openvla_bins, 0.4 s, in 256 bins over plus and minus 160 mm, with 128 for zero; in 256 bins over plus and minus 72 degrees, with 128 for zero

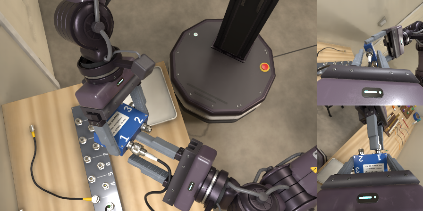R -54 43 578, 25 77 58, -46 62 -63, 89. L -33 77 559, -88 -43 22, 32 -86 -41, 38. Camera 895, 0 -29 -96

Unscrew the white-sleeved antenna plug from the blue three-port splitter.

128 128 128 128 128 128 162 127 128 128 128 128 128 1
